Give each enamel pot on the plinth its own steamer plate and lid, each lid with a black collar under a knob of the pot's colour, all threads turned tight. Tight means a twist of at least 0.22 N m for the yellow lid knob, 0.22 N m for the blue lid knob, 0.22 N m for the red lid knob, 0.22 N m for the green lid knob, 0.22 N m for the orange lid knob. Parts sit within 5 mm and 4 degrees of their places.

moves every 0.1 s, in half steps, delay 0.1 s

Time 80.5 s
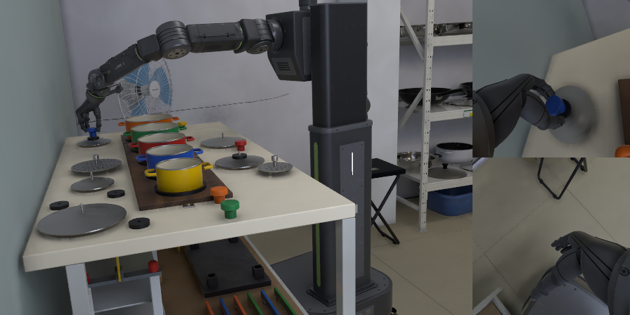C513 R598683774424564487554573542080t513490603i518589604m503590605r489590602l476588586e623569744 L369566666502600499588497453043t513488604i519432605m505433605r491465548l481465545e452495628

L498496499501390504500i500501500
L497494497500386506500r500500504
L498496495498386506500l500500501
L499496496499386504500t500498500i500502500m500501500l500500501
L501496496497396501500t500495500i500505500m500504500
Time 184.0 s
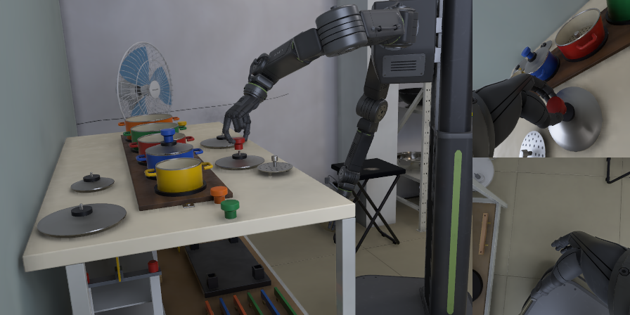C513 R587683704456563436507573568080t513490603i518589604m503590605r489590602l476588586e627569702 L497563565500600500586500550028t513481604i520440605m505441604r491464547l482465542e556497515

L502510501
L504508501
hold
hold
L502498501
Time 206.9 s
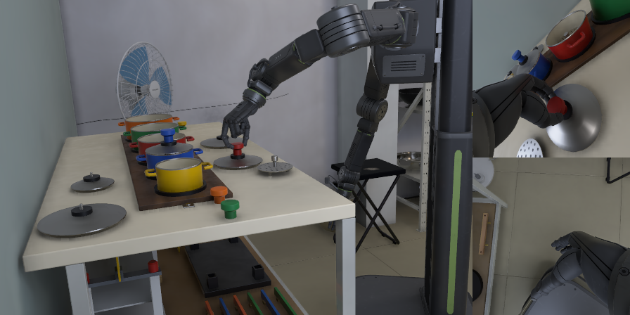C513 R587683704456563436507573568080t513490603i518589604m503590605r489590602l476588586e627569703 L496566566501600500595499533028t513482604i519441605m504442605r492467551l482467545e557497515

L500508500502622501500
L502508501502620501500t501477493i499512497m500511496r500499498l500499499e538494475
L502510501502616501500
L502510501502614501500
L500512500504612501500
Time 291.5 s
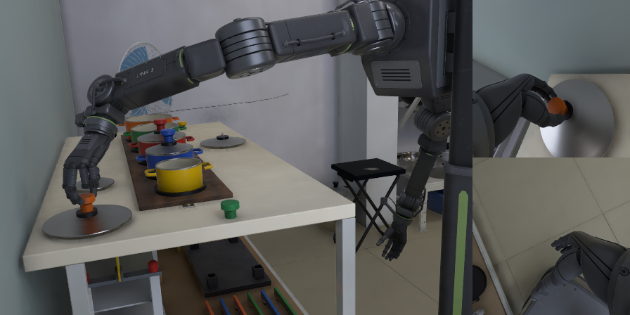C513 R617683634430564467540573555080t513490603i518589604m503590605r489590602l476588586e649569612 L422566468500600500539500592030t512484605i520440606m505441606r492466555l482468550e503502471

L502498501t502476492i499511497m500510496l501500498
L502500501500502500500t502478493i499512497r500500498l501500498
L502502501500504500500t502477493i498514497m500513496r500500498l501500498
L504506501500506500500r500500498l500500498
L504508499500512500500r500500498l500500498
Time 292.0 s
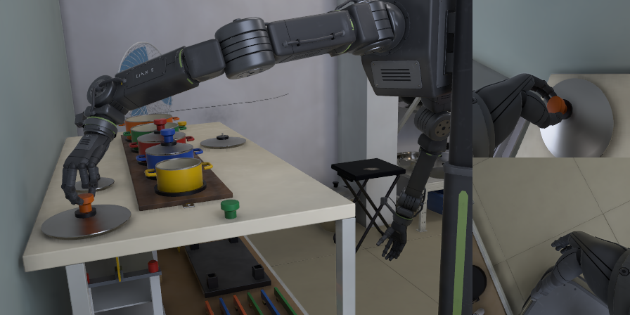C513 R617683634430564467540573555080t513490603i518589604m503590605r489590602l476588586e649569612 L422566468500600500540500592028t513480604i520440605m505440605r492466553l483467547e503503471

L504512499500518500500r500500498l500500498
L503514499500534500500
L501514498500552500500t500477492r500500498l500499498
L501514498501568498500
L500514500501578498500t496477493i499514496m500510497r500499498
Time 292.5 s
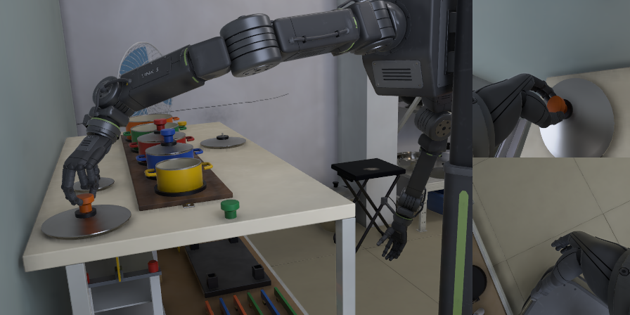C513 R617683634430563467540573555080t513490603i518589604m503590605r489590602l476588586e649568612 L422567468499600499555501583027t517481604i519440605m505442604r492466550l482467545e505502467

L499512502501582498500
L499512502501584498500t492477493l500499499
L499512502500570500500
Lt489477493r499499499
L499512502500522500500t487477493m501507498
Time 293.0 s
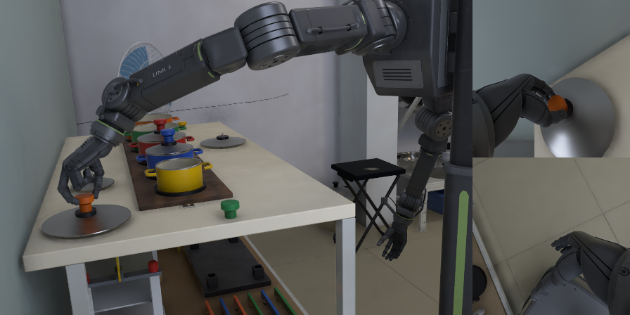C513 R617683634430563467540573555080t513490603i518589604m503590605r489590602l476588586e649569612 L422567468499600500590500543026t521480604i519439605m505443604r492465548l482465543e512498459

L500512500t486477493
Lt485477492
hold
L501512498498506499500
L501514498498514499500
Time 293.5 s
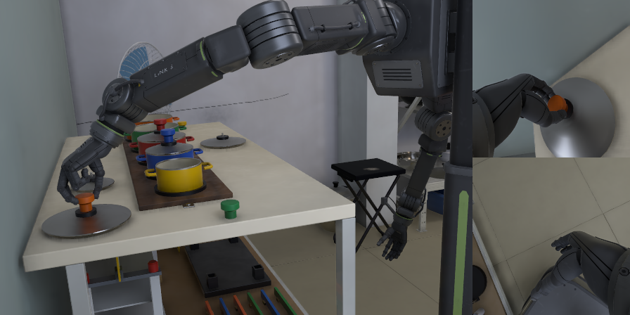C513 R617683634430563467540573555080t513490603i518589604m503590605r489590602l476588586e649569612 L422567468499600500593501536027t520480604i519439605m505443604r491464547l482465543e513498458

L501516498498526499500
L501516498499536497500
L501516498499540497500
L501516498499532497500
hold
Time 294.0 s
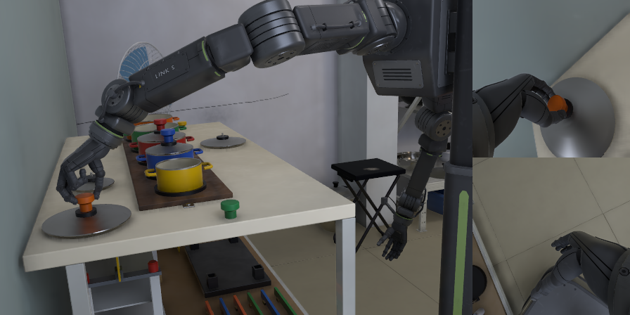C513 R617683634430563467540573555080t513490603i518589604m503590605r489590602l476588586e649569612 L422567468499600500598501518027t520480604i519439605m505443604r491464547l482465543e513497457

hold
hold
Lt485477492i501514497
hold
L502508501500496500500
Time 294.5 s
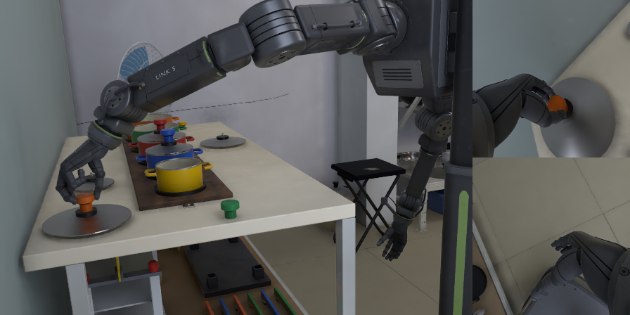C513 R617683634430563467540573555080t513490603i518589604m503590605r489590602l476588586e649569612 L422567468499600500599501514027t520480604i521439605m505443604r491464547l482465543e513497457

L502494501500484500500
L502478501500480500500i499512497
L499458502t490478492m501511497
L503434510500496500500t500479494i498508498m500514496
L508414524500504500500t507481495m499515495e514492486
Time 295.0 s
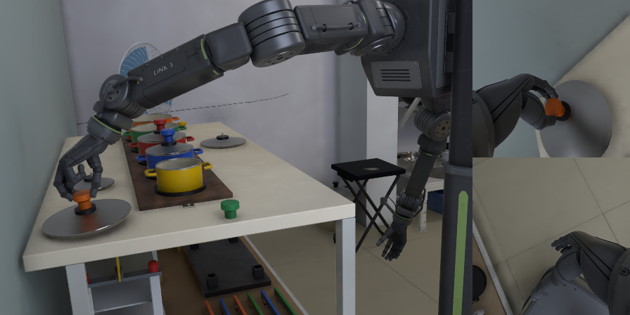C513 R617683634430564467540573555080t513490603i518589604m503590605r489590602l476588586e649569612 L421563468500600500597500523024t499478602i522444604m507438606r491464547l482465543e514496456

Re498500499 L511402542500508500500t511484497i497505499e513496488
L510398556500510500500t513481495i497506498m498516494
L510400567500510500500t512480495i497507498
L510402574500510500500t510478494i498509497m499514495
L511408572500510500500
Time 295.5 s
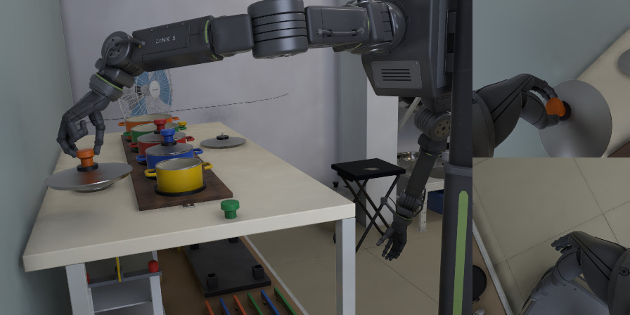C513 R617683634430564467540573555080t513490603i518589604m503590605r489590602l476588586e649569612 L423544478500600500598500518027t507480604i521442605m506440605r491464547l482465543e516495454

L511416565500510500500
L509430552
L509446541500504500500t506477493
L507462528
hold
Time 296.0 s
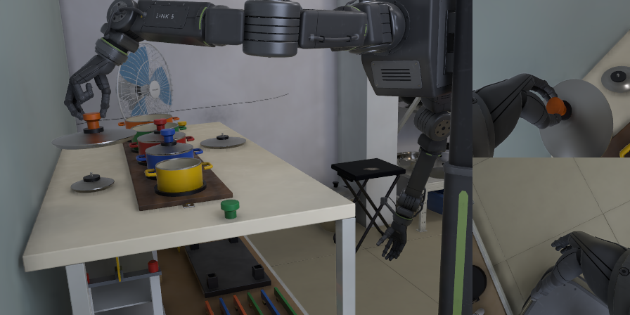C513 R617683634430564467540573555080t513490603i518589604m503590605r489590602l476588586e649569612 L424529490500600500599500512027t510481604i521442605m506440605r491464547l482465543e514495457

Lt505476493i497511497
hold
hold
hold
hold
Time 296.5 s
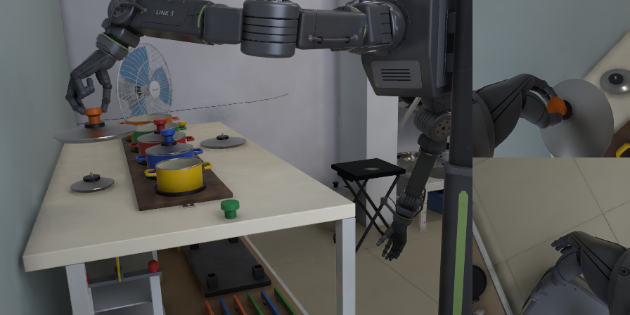C513 R617683634430564467540573555080t513490603i518589604m503590605r489590602l476588586e649569612 L424528491500600500599500512028t512481604i521441605m506441605r491464547l482465543e513495457

hold
L504498501
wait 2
Lt504476492i498512497m500511496
B502499499
B507495497
B515490493
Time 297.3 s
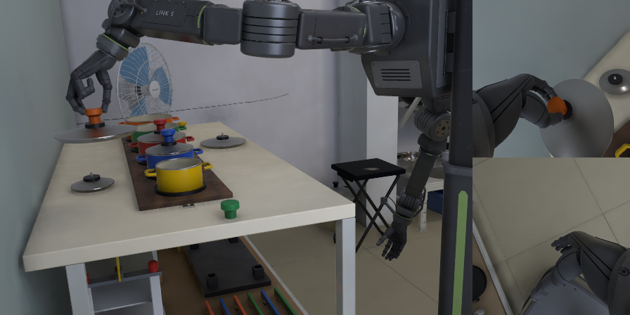C513 R617683634430564467540573555080t513490603i518589604m503590605r489590602l476588586e649569612 L424528492500600500599500512028t514481604i521441605m506441605r491464547l482465543e513495458

B524485489
B532479486
B538475483
L501498504 B543471480
B548468478
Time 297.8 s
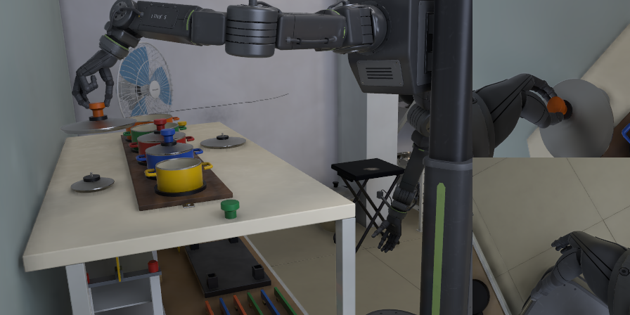C513 R618683653429564471543573553080t513490603i518589604m503590605r489590602l476588586e649569627 L418528521500600500600500507028t514481604i521441605m506441605r491464547l482465543e506495479

B552465477
B555463475
B556461474
B556461474
B556462474
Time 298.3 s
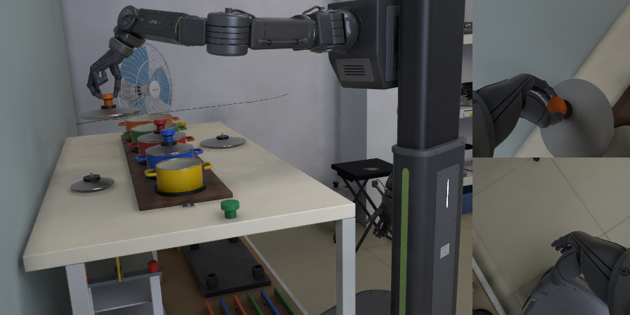C513 R623683688426564477548573549080t513490603i518589604m503590605r489590602l476588586e651569658 L411528575500600500600500498028t514481604i521441605m506441605r491464547l482465543e496495523

B554464475
B551466477
B547469479
B541472481
B535476484
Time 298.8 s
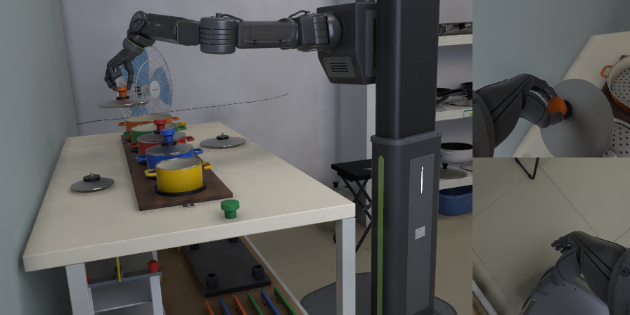C513 R630683720424564484552573544080t513490603i518589604m503590605r489590602l476588586e656569688 L410528626500600500599500489028t514481604i521441605m506441605r491464547l482465543e489495568

B529481487
B521487490
B513492494
hold
hold
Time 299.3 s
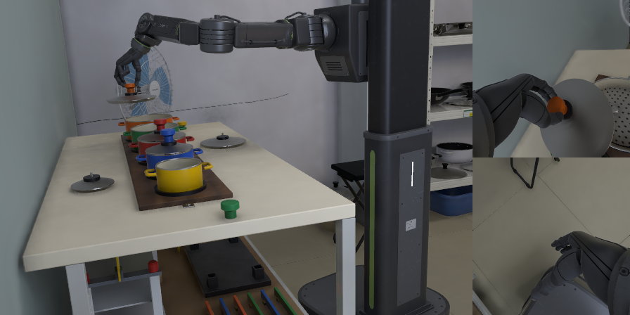C513 R634683733424563487554573542080t513490603i518589604m503590605r489590602l476588586e660569703 L410528648500600500599500485028t514481604i521441605m506441605r491464547l482465543e487494590

hold
hold
hold
hold
hold
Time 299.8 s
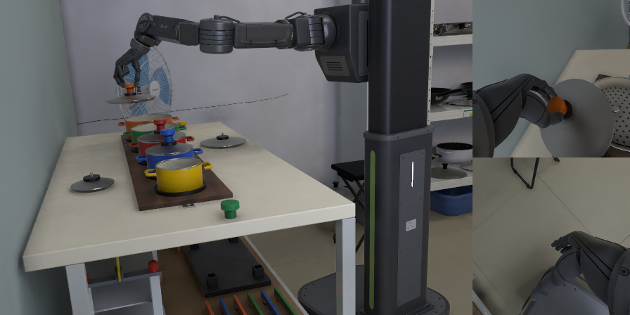C513 R634683733424564487554573542080t513490603i518589604m503590605r489590602l476588586e659569703 L410528647500600500599500485028t514481604i521441605m506441605r491464547l482465543e487495591

hold
Lt501477492i498513496
hold
hold
hold
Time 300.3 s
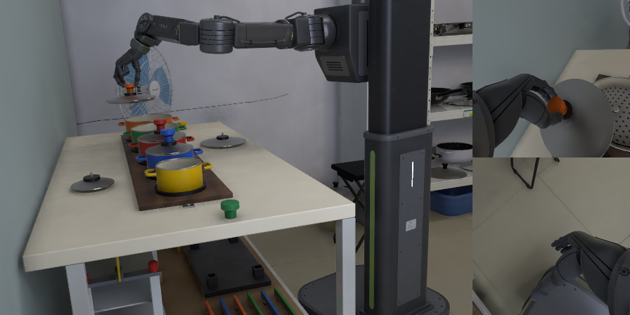C513 R634683733424564487554573542080t513490603i518589604m503590605r489590602l476588586e659569703 L410528647500600500599500485028t513481604i521441605m506441605r491464547l482465543e487495591

hold
L509486510
L516482527
L528498554500502500500
L536522578
L542544587500504500500
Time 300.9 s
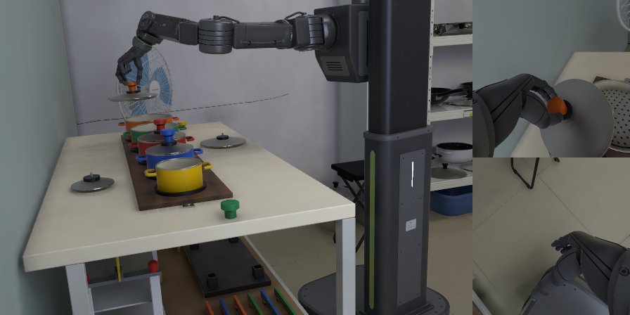C513 R634683733424564487554573542080t513490603i518589604m503590605r489590602l476588586e659569703 L412527651500600500599500485028t513481604i521441605m506441605r491464547l482465543e486495592

L539550582
L532550560t503476493
L521542537
L513530517
L506518506
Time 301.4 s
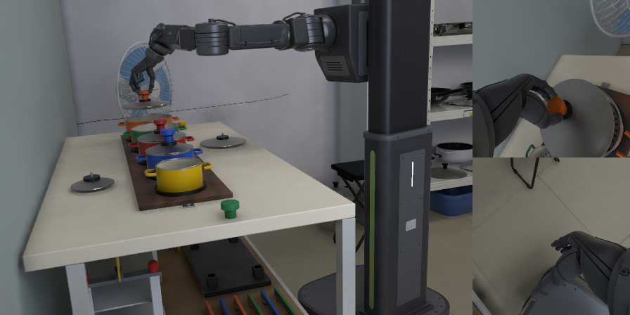C513 R634683733424564487554573542080t513490603i518589604m503590605r489590602l476588586e659569703 L418537666500600500599500483028t513481604i521441605m506441605r491464547l482465543e483497598

hold
hold
hold
hold
L504502501
L504510506
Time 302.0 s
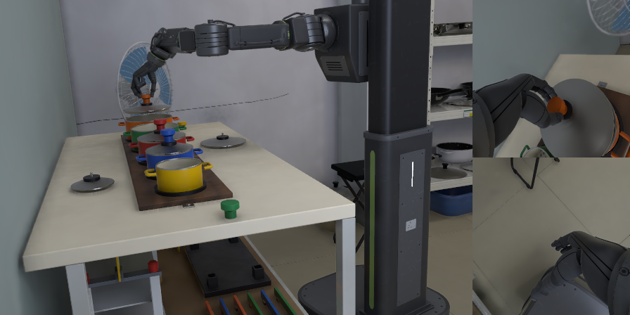C513 R634683733424564487554573542080t513490603i518589604m503590605r489590602l476588586e659569703 L419539667500600500599500483028t513481604i521441605m506441605r491464547l482465543e483497599

L504518506
L503522503
L502524501
L503524499
L503520499
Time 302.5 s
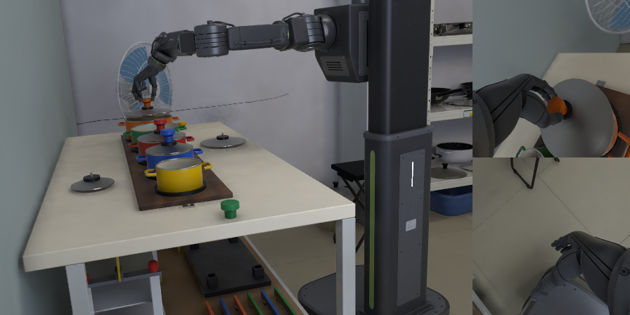C513 R634683733424564487554573542080t513490603i518589604m503590605r489590602l476588586e659569703 L419543668500600500599500483028t513481604i521441605m506441605r491464547l482465543e483498599

L504514499
L504510499
hold
L503502499
hold
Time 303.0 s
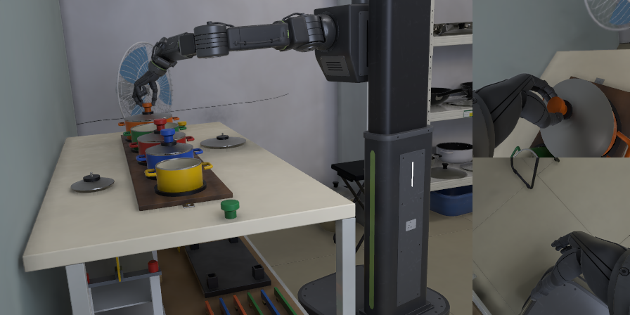C513 R634683733424564487554573542080t513490603i518589604m503590605r489590602l476588586e659569703 L419547668500600500599500483028t513481604i521441605m506441605r491464547l482465543e483498599

L503498499
Lt504476492i497513496
hold
hold
L503498499500504500500t502487497i499507498m500505498
L503498499500506500500t499500500i501500500m500501500
